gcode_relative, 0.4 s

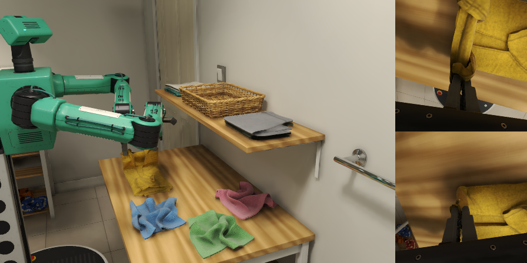R 558 -10 117, 1 26 -97, 0 -97 -26, 4. L 416 -8 116, -1 18 -98, 0 -98 -18, 4. Base. Camera 193 -1525 679, 35 89 -30, 93 -37 -2

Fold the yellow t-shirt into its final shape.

T1 G91 G1 X0.3 Y-37.5 Z4.5 A4.0 B0.2 C0.0 S2.3
T2 G91 G1 X1.2 Y-35.1 Z5.0 A3.1 B0.0 C0.0 S2.6
